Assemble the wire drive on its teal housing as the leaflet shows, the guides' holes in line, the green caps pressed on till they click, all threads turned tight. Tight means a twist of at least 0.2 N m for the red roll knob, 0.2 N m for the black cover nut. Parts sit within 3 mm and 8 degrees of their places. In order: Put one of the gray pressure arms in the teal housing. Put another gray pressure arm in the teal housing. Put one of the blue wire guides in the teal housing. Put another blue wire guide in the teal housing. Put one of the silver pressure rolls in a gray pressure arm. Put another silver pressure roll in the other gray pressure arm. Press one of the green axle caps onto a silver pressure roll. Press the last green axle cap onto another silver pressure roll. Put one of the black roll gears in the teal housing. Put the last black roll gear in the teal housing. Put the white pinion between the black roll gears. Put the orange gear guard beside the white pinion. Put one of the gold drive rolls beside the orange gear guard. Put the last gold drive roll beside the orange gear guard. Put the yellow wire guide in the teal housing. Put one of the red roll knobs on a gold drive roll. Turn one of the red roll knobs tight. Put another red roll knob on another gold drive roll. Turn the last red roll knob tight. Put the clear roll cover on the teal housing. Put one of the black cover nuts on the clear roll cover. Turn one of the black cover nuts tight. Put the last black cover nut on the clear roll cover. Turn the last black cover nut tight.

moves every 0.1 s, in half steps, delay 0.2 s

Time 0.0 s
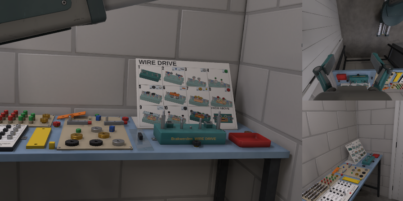C511 R579510379500600500402500482096e557460370

hold
B504500500
B516500500
B532500500
B547500500
B557500500
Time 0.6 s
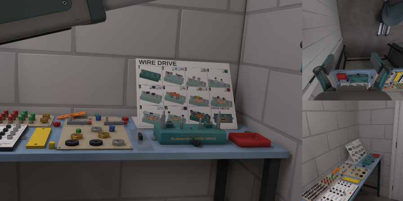C511 R579510382500600500402500482096e557460372

B561500500
B560500500
B554501500
B544501500
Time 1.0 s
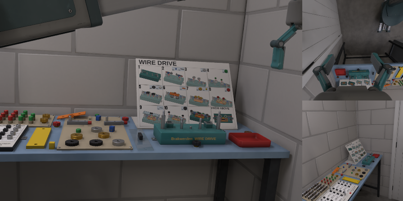C511 R575510405500600500402500482096e553460393

B530500500
B514499500
hold
hold
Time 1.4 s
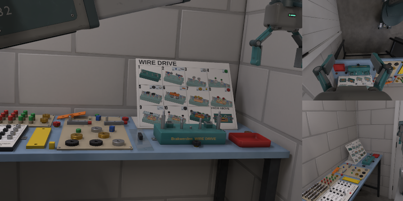C511 R571510422500600500402500482096e549460411

hold
hold
hold
hold
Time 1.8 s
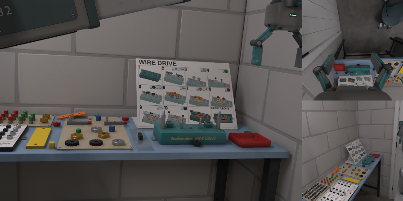C511 R572510421500600500402500482096e549460412

R488500511500504500500
R477502527500508500500
R456510551500516500500
R437522571500522500500
R424534588500528500500
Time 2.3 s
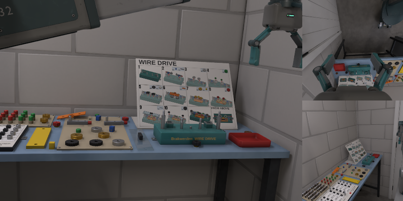C511 R570510423500600500401500484096e548460413

R415542597500532500460
R413544601500534500460
R411544602500536500460
R411542602500536500500
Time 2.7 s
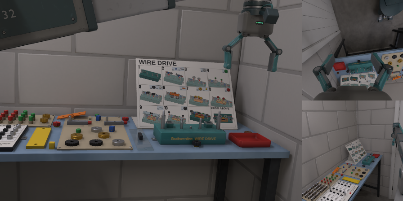C511 R559515437500600500400500499096e537464425

R411542602503536501460
R411544602503534501460
R411544602501534502463
R411544602500534500500
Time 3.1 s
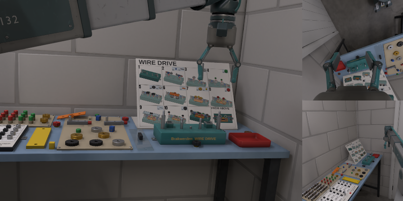C511 R543522454500600499402501520064e524471440

R411544602500534500500
R411542602502534499500
R411542602503534501500
R411544602501536502500
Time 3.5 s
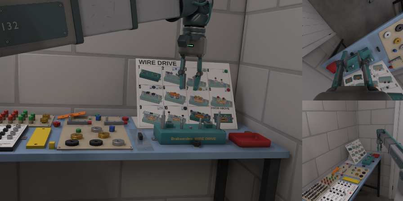C511 R528530472500600499408501539027e510478455

R411544602501536502500
R411544602501536502500
R411544602500534500500
R413542601500534500500
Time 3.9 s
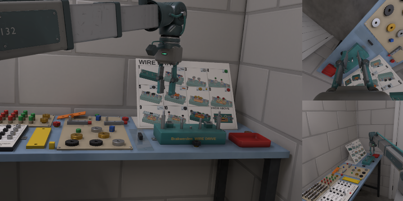C511 R513537489500600500418500558027e498484470

R413542601502534499500
R413544601503534501500
R410544600501534502500
R411544602501536502500
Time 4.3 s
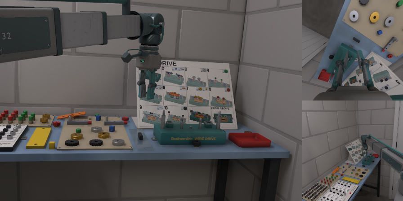C511 R496546509501600499434501575027e482492490

R411544602500536500500
R411544602502536499500
R412546599500534500500
R420550593501532502500
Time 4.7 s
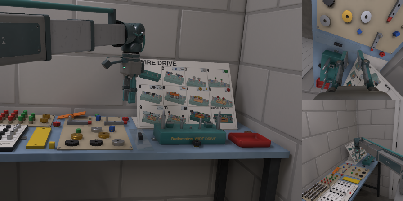C511 R481553526500600499451501587027e469499506

R430550582501528502500
R451548559503520501500
R469542534
R486528515
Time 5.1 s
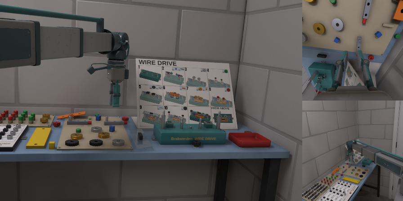C511 R469561541500600499466501594027e461504517

hold
hold
hold
hold
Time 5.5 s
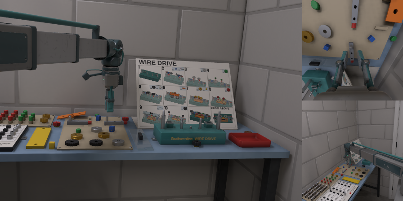C511 R465566545500600500470500596027e457509521

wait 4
R501516497
R502530496
R501542495498500501500
R502540496
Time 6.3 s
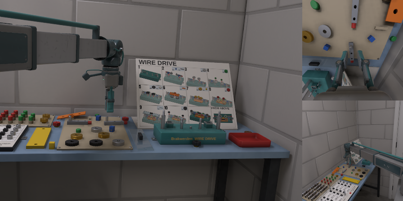C511 R465567545500600500470500595027e457509521

R501536497
R501534497
R501528497
R501524497
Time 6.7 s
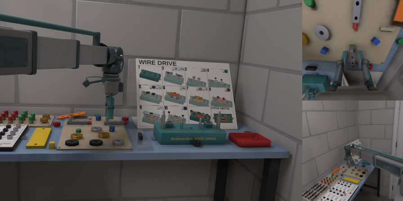C511 R465573544500600500470500596027e458515521

R500520500
R500516500
hold
hold
